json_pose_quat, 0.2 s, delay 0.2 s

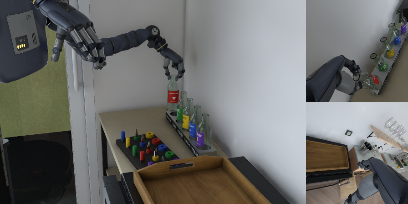R 456 -255 566, 0 0 -100, 100 0 0, 96, tips 15 -12 123, 21 106 124, 4 106 125, -13 107 122, -28 104 102. L 364 718 219, -1 0 -100, -99 -14 1, 20, tips 15 -29 124, 24 -63 125, 6 -64 125, -10 -43 56, -22 -42 51. Base. Camera 939 -1048 819, -33 87 -36, 93 36 0
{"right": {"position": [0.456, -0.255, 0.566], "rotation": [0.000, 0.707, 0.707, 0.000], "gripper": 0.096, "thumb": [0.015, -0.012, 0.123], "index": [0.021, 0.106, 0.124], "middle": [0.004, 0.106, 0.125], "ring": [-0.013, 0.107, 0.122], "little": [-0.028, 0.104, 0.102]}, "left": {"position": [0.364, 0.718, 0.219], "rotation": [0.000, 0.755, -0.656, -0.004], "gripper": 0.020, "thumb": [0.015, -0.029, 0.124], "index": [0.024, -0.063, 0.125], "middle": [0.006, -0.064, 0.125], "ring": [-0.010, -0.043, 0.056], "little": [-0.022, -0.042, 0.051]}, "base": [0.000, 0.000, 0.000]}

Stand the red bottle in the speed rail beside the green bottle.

{"right": {"position": [0.456, -0.255, 0.565]}, "left": {"position": [0.382, 0.721, 0.214], "rotation": [-0.001, 0.709, -0.705, -0.003], "gripper": 0.005, "thumb": [0.017, -0.046, 0.119], "index": [0.022, -0.055, 0.122], "middle": [0.006, -0.056, 0.122], "ring": [-0.010, -0.044, 0.056]}}
